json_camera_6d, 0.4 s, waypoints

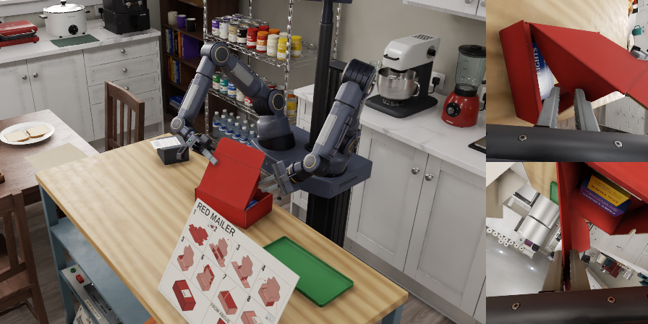R -99 0 1878, 61 61 -51, 47 24 85, 7. L 74 84 1805, -73 34 59, -34 -93 10, 18. Base. Camera 1075, 2 -88 -48
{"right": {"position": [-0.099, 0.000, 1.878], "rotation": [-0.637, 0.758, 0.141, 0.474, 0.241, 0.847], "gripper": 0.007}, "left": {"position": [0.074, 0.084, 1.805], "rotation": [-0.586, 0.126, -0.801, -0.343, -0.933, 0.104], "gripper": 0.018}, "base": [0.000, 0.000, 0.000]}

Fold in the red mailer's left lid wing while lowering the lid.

{"right": {"position": [-0.086, 0.012, 1.903], "rotation": [-0.735, 0.676, -0.050, 0.365, 0.457, 0.811], "gripper": 0.001}, "left": {"position": [0.079, 0.103, 1.824], "rotation": [-0.587, 0.128, -0.799, -0.346, -0.932, 0.105], "gripper": 0.018}, "base": [0.000, 0.000, 0.000]}
